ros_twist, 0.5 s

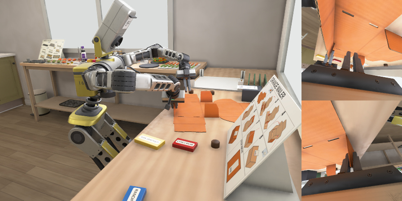R 424 -79 48, 4 64 -77, -100 7 0, 9. L 499 55 98, 11 -62 -78, 99 16 2, 10. Base. Camera 443 -1181 466, -12 94 -33, 99 12 -4

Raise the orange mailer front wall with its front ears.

right_twist: {linear: {x: 0.000, y: 0.000, z: 0.000}, angular: {x: 0.00, y: 0.00, z: 0.00}}
right_gripper: {position: 0.000}
left_twist: {linear: {x: -0.158, y: 0.130, z: 0.024}, angular: {x: -0.23, y: -0.03, z: 0.21}}
left_gripper: {position: 0.010}
cmd_vel: {linear: {x: 0.000, y: 0.000}, angular: {z: 0.000}}
